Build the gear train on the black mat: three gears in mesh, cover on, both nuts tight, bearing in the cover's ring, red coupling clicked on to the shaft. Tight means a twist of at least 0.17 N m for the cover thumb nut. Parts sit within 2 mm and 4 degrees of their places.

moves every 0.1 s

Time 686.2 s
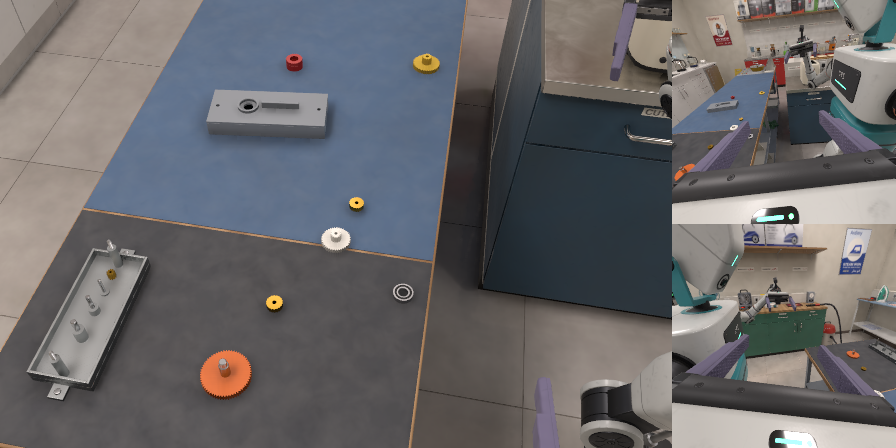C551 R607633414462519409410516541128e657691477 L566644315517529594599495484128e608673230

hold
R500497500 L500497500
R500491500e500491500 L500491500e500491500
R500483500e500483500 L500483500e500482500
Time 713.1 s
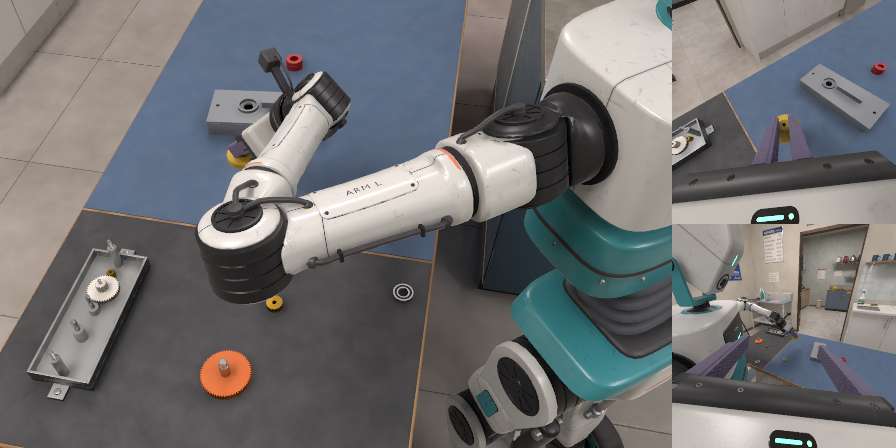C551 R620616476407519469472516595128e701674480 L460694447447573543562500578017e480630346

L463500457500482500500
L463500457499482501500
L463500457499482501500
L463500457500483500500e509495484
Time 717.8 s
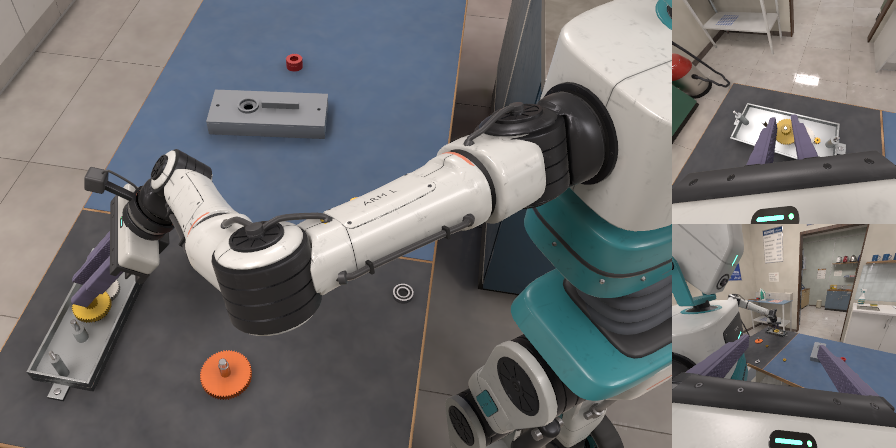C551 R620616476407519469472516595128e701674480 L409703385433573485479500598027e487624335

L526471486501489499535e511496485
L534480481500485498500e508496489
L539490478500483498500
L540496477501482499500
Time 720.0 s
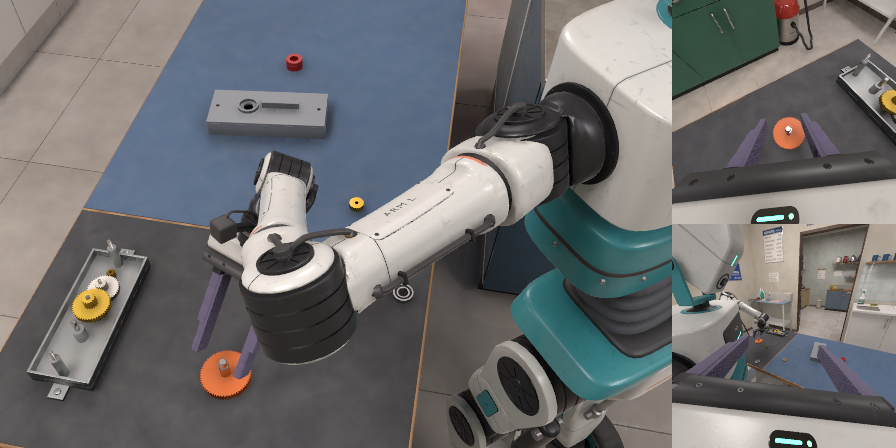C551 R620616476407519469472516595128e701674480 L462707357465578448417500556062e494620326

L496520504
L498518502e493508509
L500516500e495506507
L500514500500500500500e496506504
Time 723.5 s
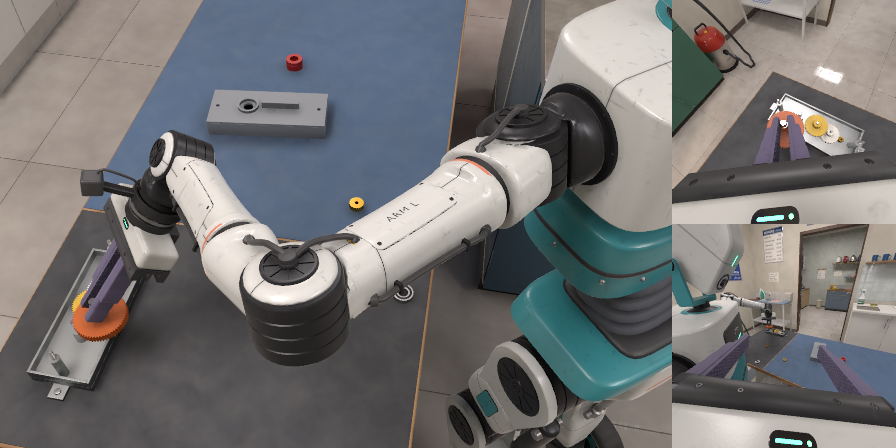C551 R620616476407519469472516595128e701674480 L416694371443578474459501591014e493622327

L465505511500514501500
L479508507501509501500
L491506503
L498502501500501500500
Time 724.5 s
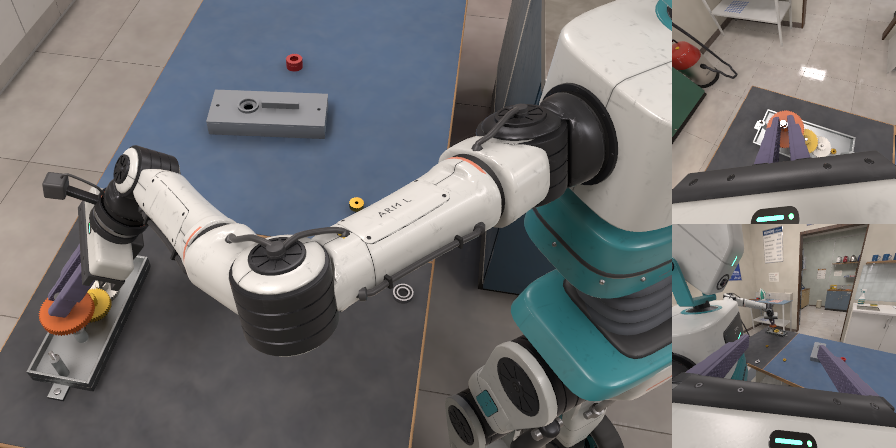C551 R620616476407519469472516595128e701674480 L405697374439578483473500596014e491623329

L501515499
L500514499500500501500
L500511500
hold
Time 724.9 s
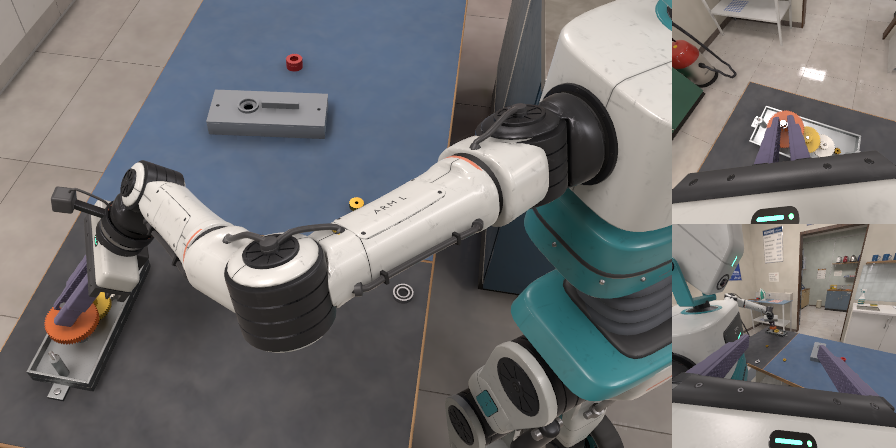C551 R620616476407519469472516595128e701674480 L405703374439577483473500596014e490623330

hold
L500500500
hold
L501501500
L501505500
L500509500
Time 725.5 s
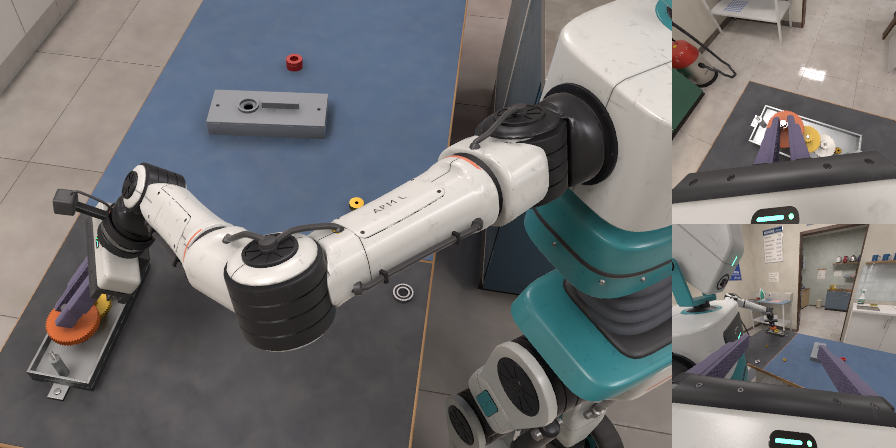C551 R620616476407519469472516595128e701674480 L405704374439577483473500596014e490623331

L500510500
L500508500
hold
L500501500
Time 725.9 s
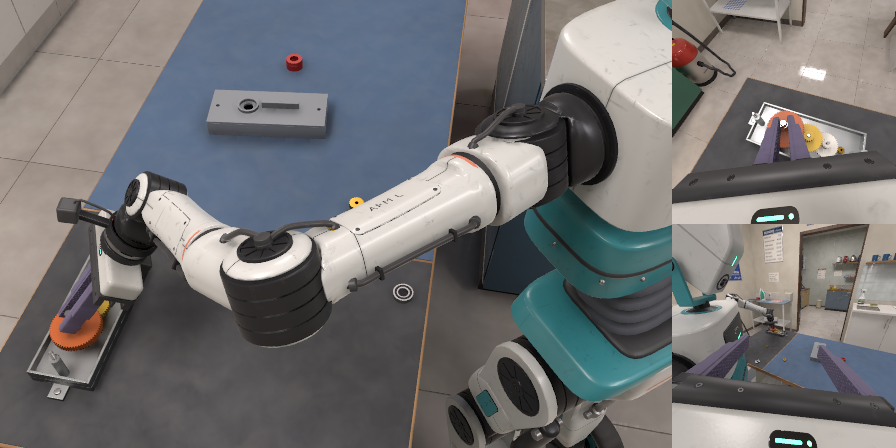C551 R620616476407519469472516595128e701674480 L405708374439577483473500596014e489624332

hold
hold
L500500500500500500514
L500500500500500500512
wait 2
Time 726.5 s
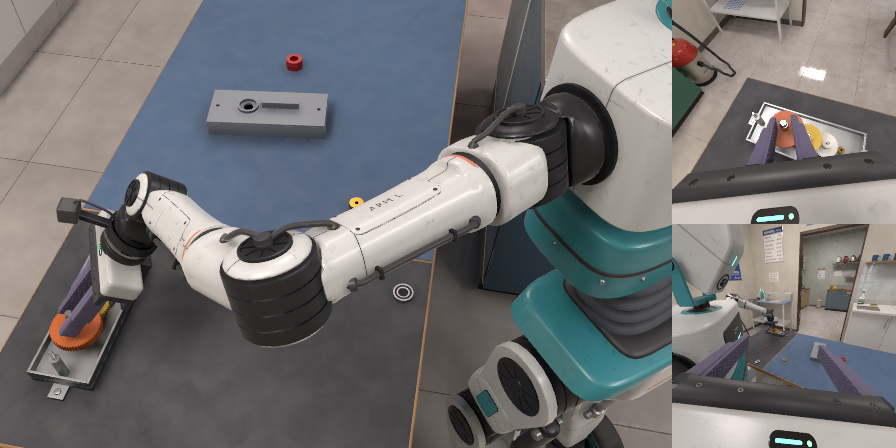C551 R620616476407519469472516595128e701674480 L405708374439577483473500596026e489624332

hold
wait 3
L500483500
L502468503500500499500
L511471519501502497500
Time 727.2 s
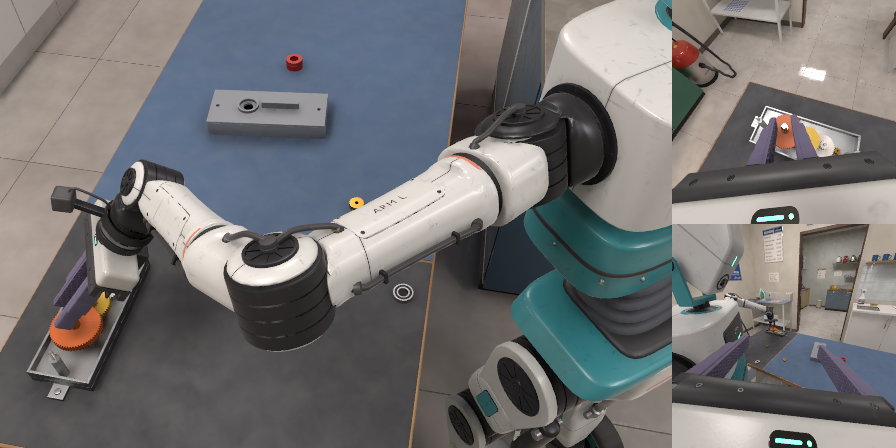C551 R620616476407519469472516595128e701674480 L406701374439577483473500596026e490623330

L519482538501503494536
L524492548501503492500
L525498550502503492500
L526501550502504492500
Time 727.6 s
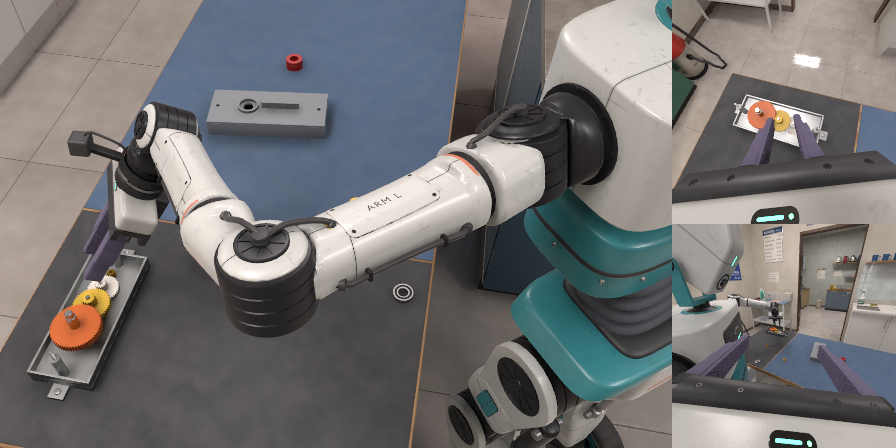C551 R620616476407519469472516595128e701674480 L415696393447584488477500597047e486625336

L526502550501504492500
L526502550501504492500
L526502550502503492500
L526502549502503492500
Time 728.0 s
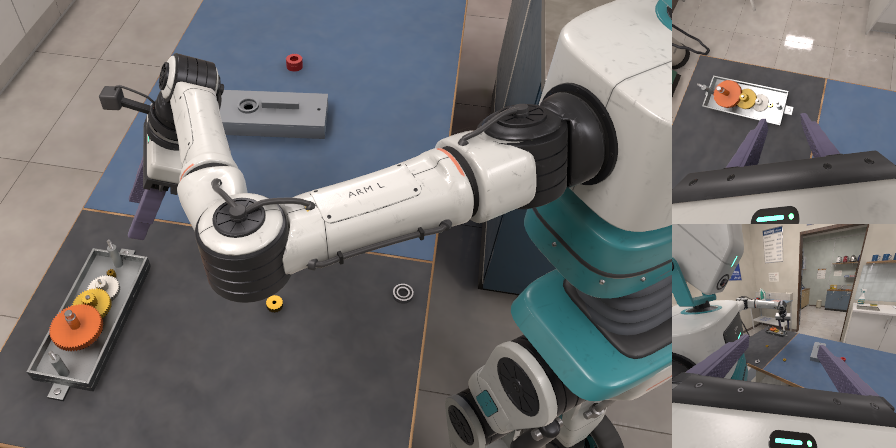C551 R620616476407519469472516595128e701674480 L427696416457590492483500599062e479631349

L526502549501504492500e488506537
L526502550501504492500
L525501550501504492500
L526503549501504492500
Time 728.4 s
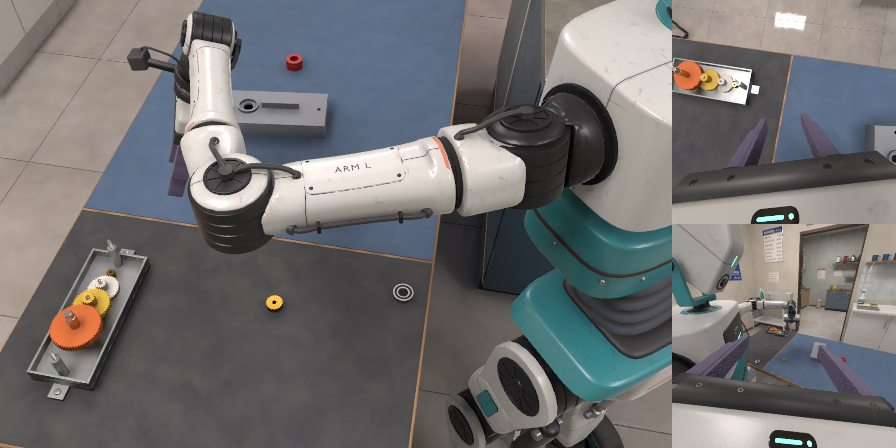C551 R620616476407519469472516595128e701674480 L438697438468595496489501599062e475634367

L526502549501504492500
L526502549501503492500
L526502550501503492500
L527501550501504493500
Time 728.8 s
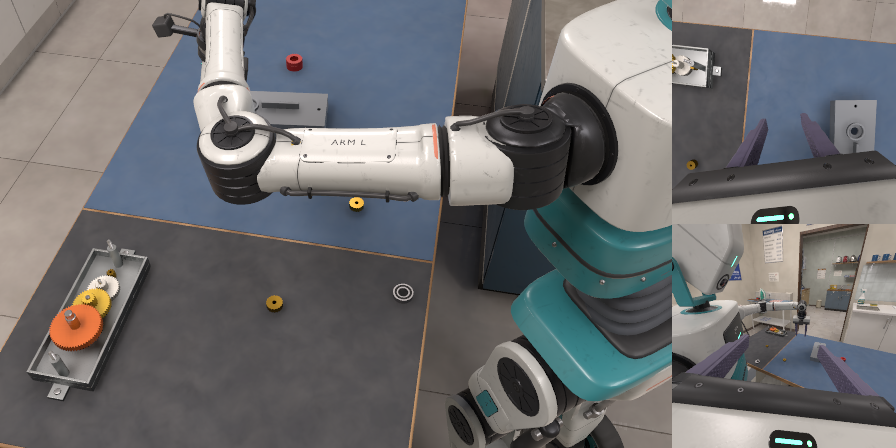C551 R620616476407519469472516595128e701674480 L450698460480598498494501600062e475636387

L527501549501504493500
L526502549501504492500
L526504549501504492500
L526507548501504493500
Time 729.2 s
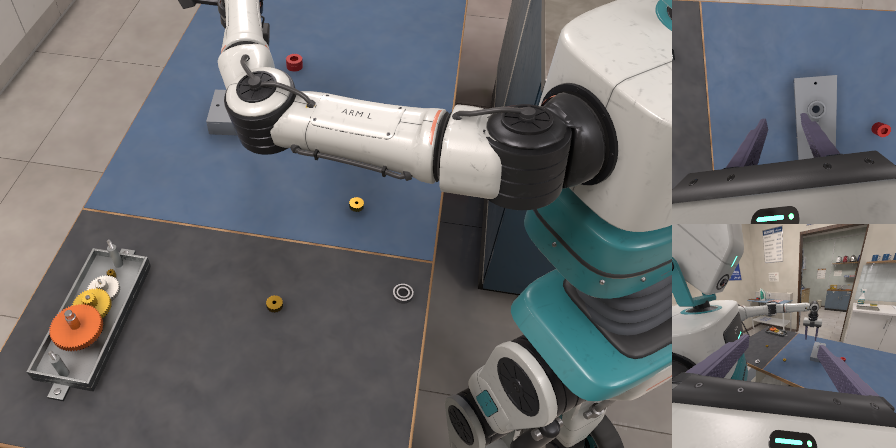C551 R620616476407519469472516595128e701674480 L462699482492600499500501600062e481637408

L524511545500503493500
L516515532500502495500
L508516517501501498500
L502511505
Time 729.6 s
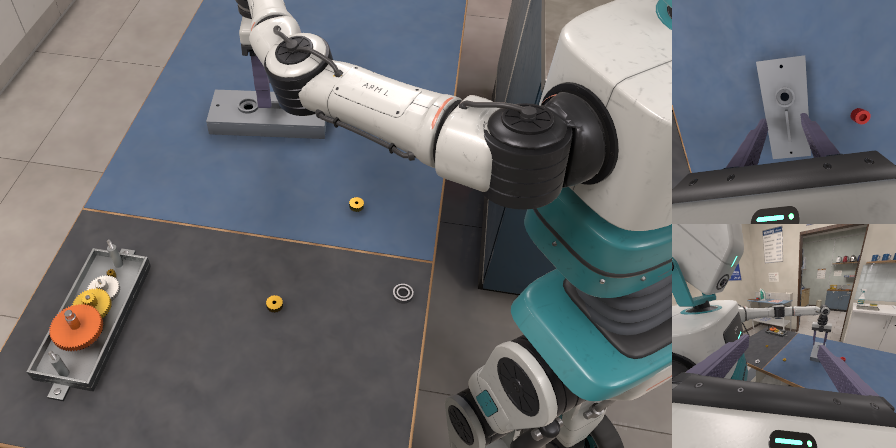C551 R620616477407519469472516595128e701674480 L470705496501600499504501600062e491638425

L500504501
hold
hold
L499500500
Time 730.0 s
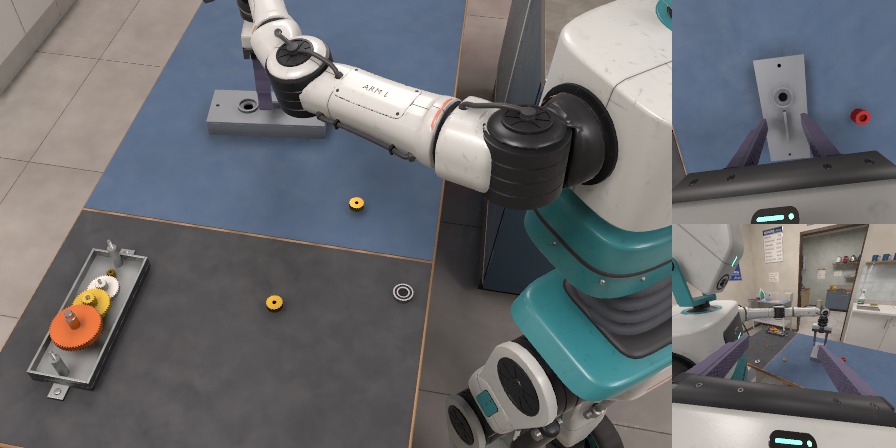C551 R620616476407519469472516595128e701674480 L470706496500600500504500600062e491639424

hold
hold
hold
L500508501500502500461
L500515502500504500500
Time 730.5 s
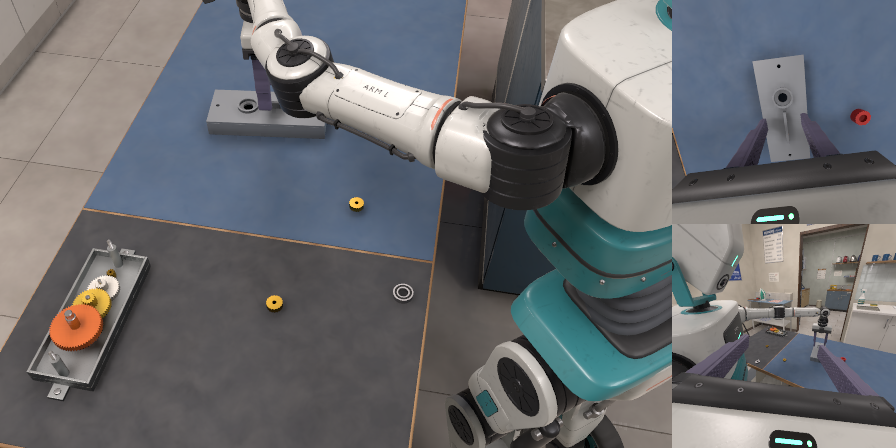C551 R620616476407519469472516595128e701674480 L470707496500600500505500600062e492640425

L501517502
L501514501
L500508500
hold
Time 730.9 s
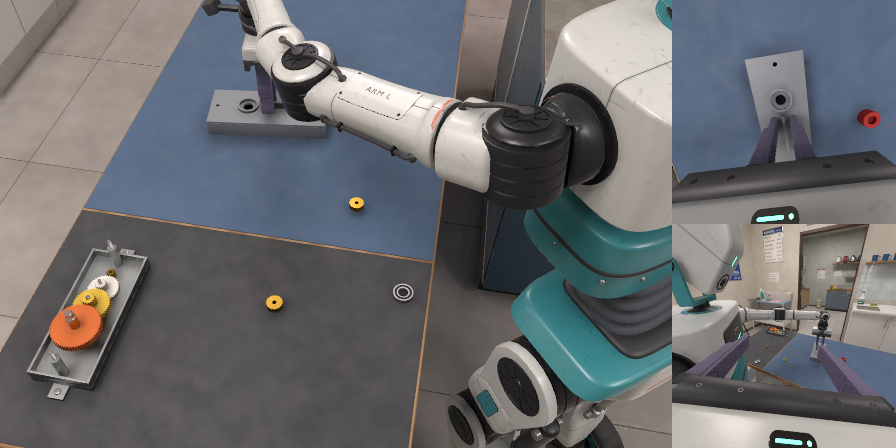C551 R620616476407519469472516595128e701674480 L470713497500600500507500600023e493642426

hold
L500500500500500500477
hold
hold
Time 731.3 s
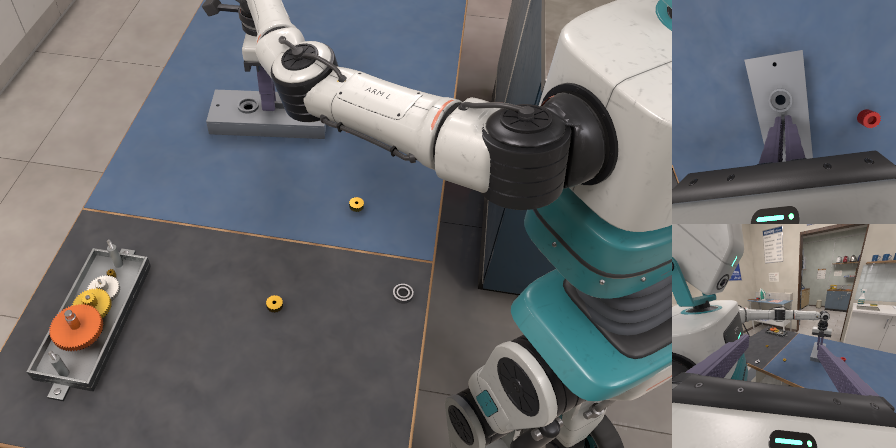C551 R620616476407519469472516595128e701674480 L470713497500600500507500600005e493642426

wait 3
L500494500
L499486500
L498473498500499500500
L498466496500498500500
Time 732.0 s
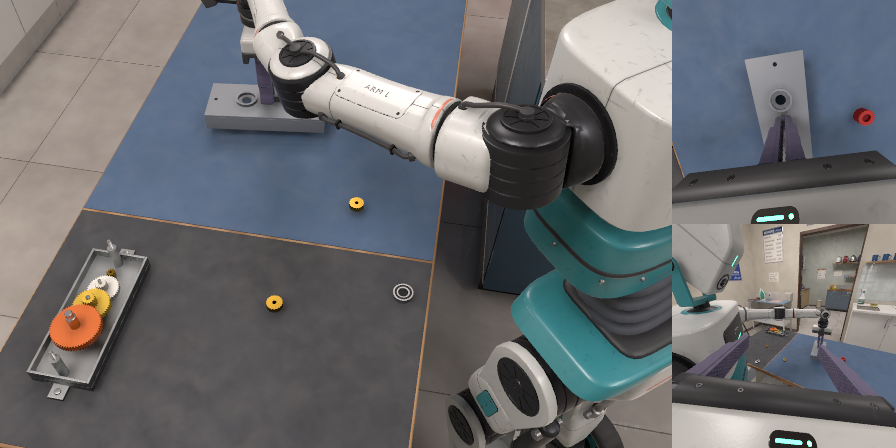C551 R620616476407519469472517595128e701674480 L469707497500600500507500600005e492639425

L498471495
L498482495500498500500
L498492497
hold
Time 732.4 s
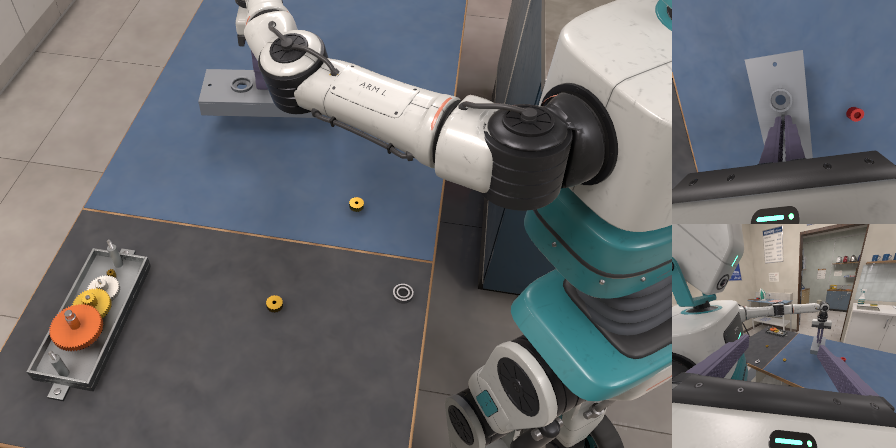C551 R620616476407519469472516595128e701674480 L468699495500600500504500600005e490636423

L500499500
hold
L500498499
L498492495500498500500
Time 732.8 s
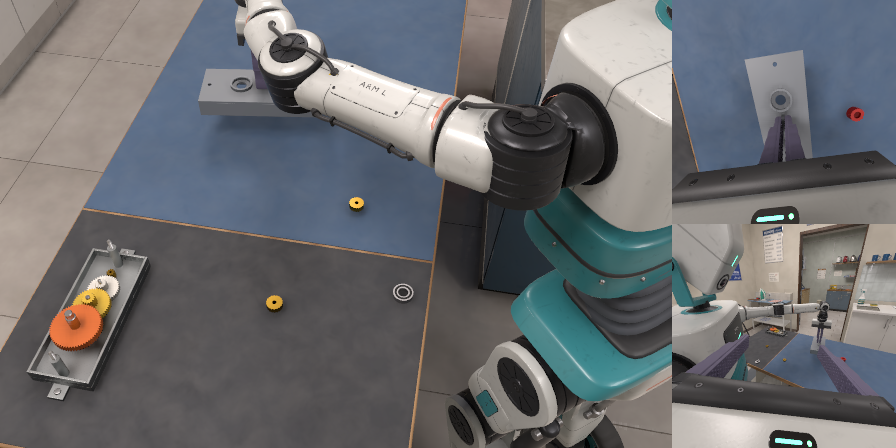C551 R620616476407519469472516595128e701674480 L468698494500600500504500600005e489636423

L493485488500496500500
L486482474500491500500
L480483463500486500500
L476489456500484499500
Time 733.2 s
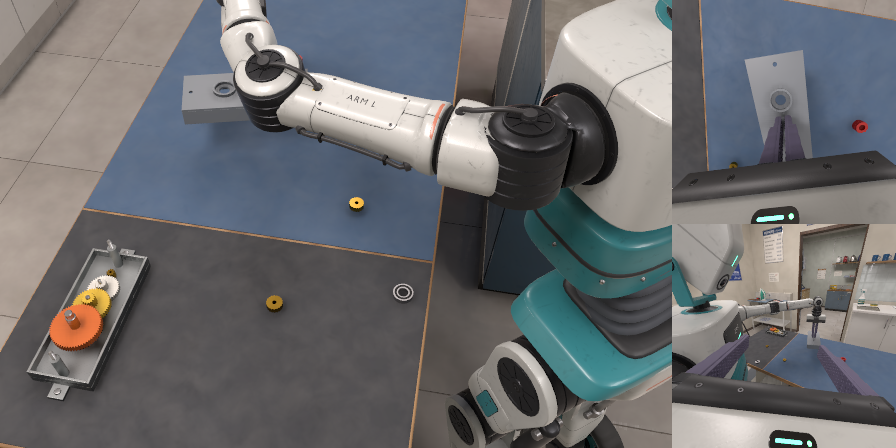C551 R620616476407519469472516595128e701674480 L461691482499600500488500599005e483634412

L475496454500483499500
L475500453499483499500
L476500453499483499500
L475499453500483500500
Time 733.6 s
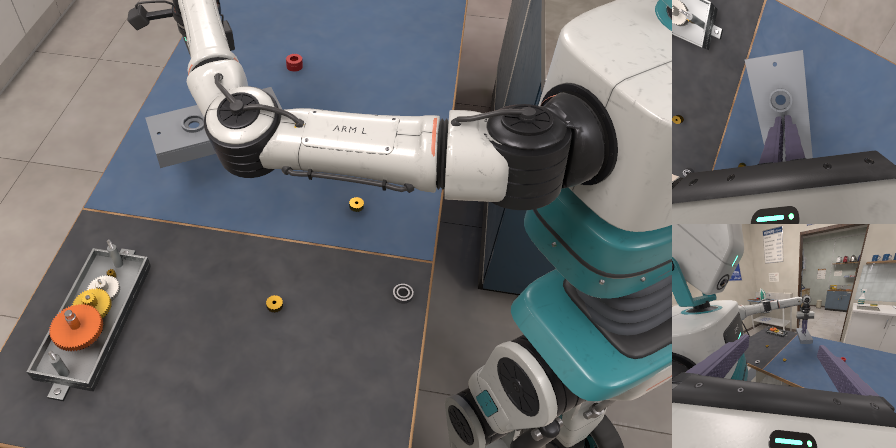C551 R620616476407519469472517595128e701674480 L450691461500600500462500592005e476635393

L475499453500483500500
L475499453499483500500
L475500453499483500500
L475500454500483500500
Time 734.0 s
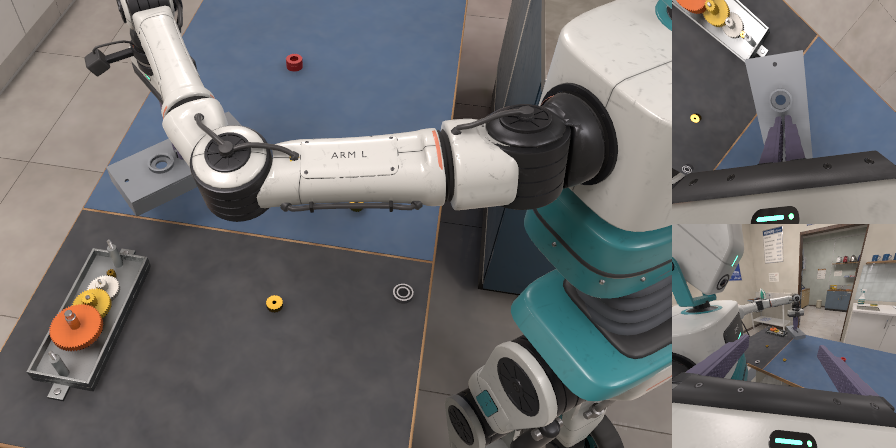C551 R620616476407519469472516595128e701674480 L439691440500600500439500579005e474634376

L475499454500483500500
L475499453499483500500
L475499453499483500500
L475499454500483500500
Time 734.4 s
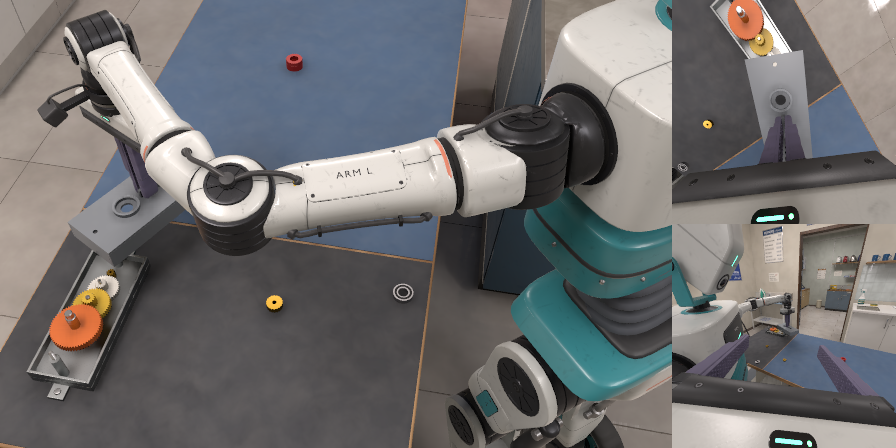C551 R620616476407519469472516595128e701674480 L428690419500600500420500560005e475632363

L475500454500483500500
L474500453499483501500
L474499453499483501500
L475499454500483500500
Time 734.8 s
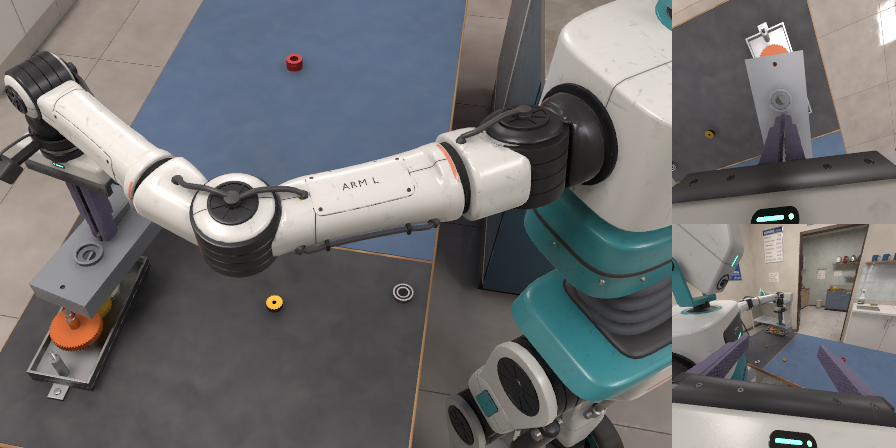C551 R620616476407519469472516595128e701674480 L417691398500600500407500537005e477631355

L477500456500484500500
L481501465499488501500
L487502477499492501500
L494501489
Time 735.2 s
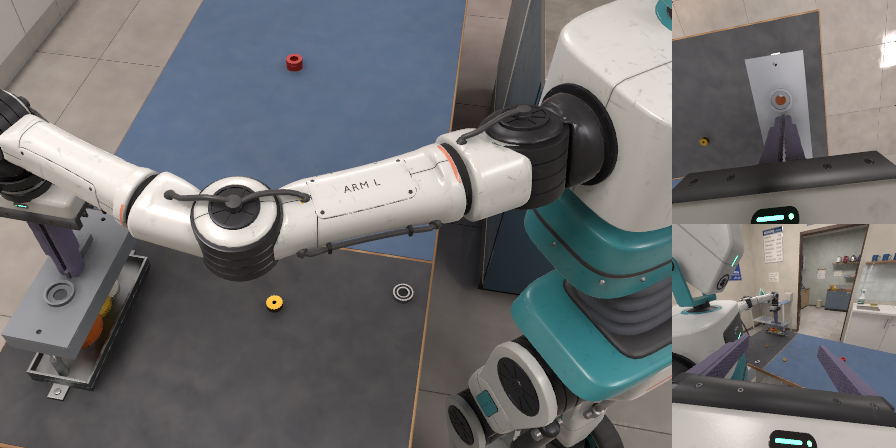C551 R620616476407519469472516595128e701674480 L410691385500600500402500521005e478630354

hold
hold
L500500500500499500500
L500500500
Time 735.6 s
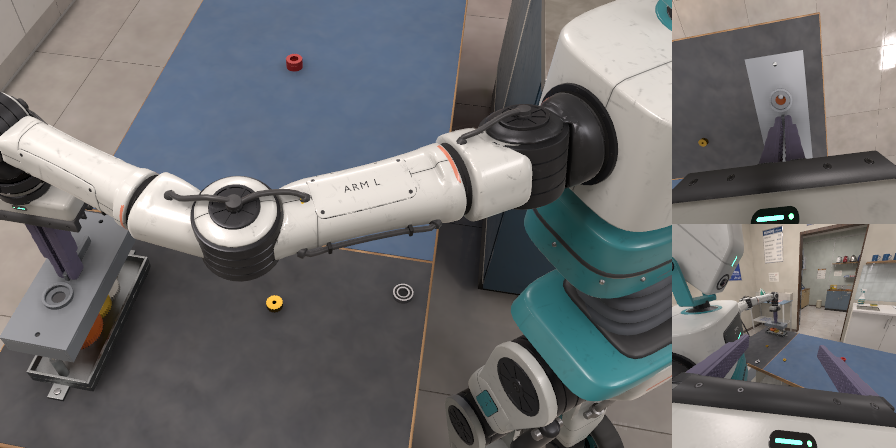C551 R620616476407519469472516595128e701674480 L409692384500600500402500520005e478630354

hold
L501499501
hold
hold
hold
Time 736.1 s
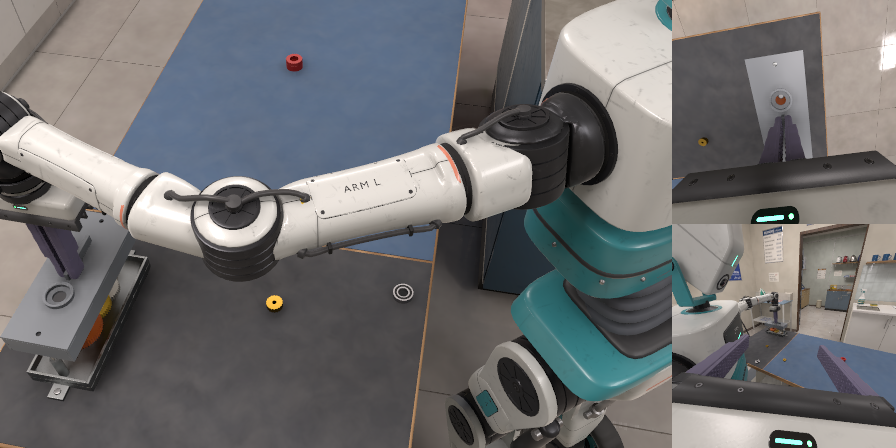C551 R620616476407519469472516595128e701674480 L409691385500600500402500520005e478630354

L500506499
L500513499
L500516499
L500516500
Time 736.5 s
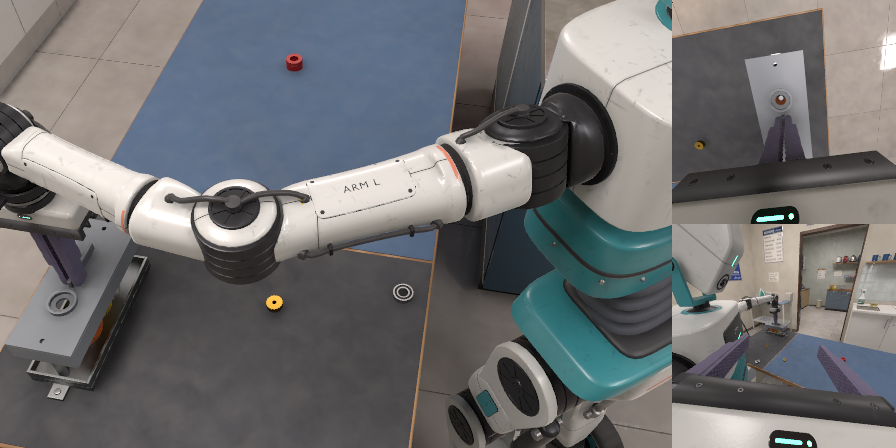C551 R620616476407519469472516595128e701674480 L409696384500600500402500521005e478631353

L500513500
L500510500
L500505500
L500501500
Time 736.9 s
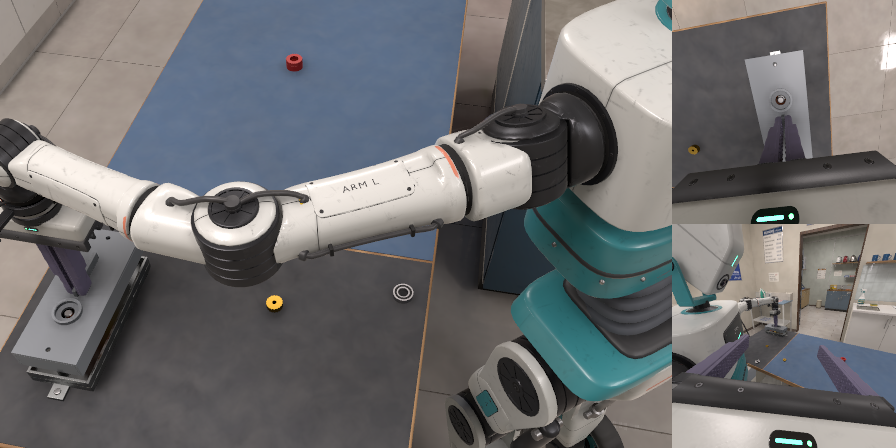C551 R620616476407519469472516595128e701674480 L409701384500600500402500520005e478632353

hold
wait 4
L500504500
L500508500501499500500
L500506501
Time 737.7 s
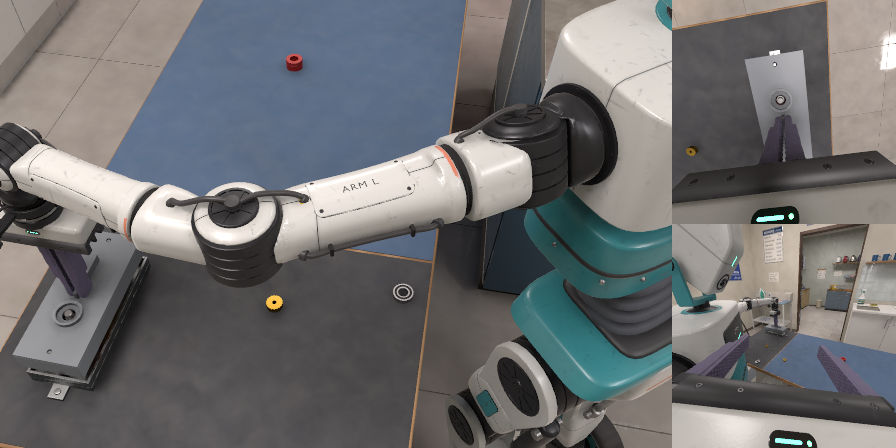C551 R620616476407519469472516595128e701674480 L409703384500600500402500520005e478632353

hold
hold
L500499500
L500500500
L500505500
